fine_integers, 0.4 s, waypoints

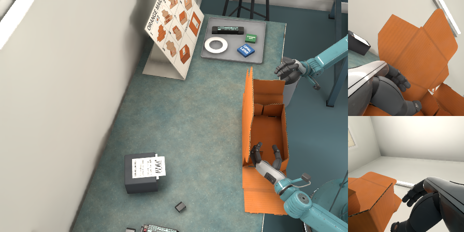R 483 -227 900, 72 68 -13, 10 8 99, 48, tips 15 15 125, 21 78 126, 4 78 125. L 495 93 884, 9 -99 -10, -98 -7 -16, 35, tips 21 -23 124, 21 -73 125, 6 -74 125. Base. Camera 577 889 2114, 18 -57 -80, -97 -23 -5
48312,-22710,89958,8116,18715,16470,4790,1517,1539,12467,2065,7833,12578,423,7825,12532,49455,9258,88441,12717,-13642,13370,3530,2109,-2291,12434,2066,-7259,12517,591,-7384,12481,0,0,0

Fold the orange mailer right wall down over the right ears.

53976,-22398,90033,3741,22245,15444,4812,1546,1566,12491,2063,7853,12579,426,7830,12527,49445,9100,87335,12541,-13374,13481,3750,1529,-2149,12412,2063,-7281,12520,387,-7401,12481,1,2,2
